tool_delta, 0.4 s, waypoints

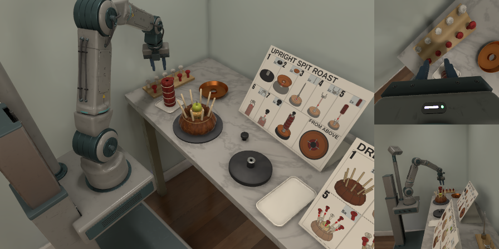R -170 645 1124, -1 98 21, 100 0 4, 38. Base. Camera 786, -4 67 75, 100 7 0

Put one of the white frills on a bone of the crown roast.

R524432547510499452500 B500500500
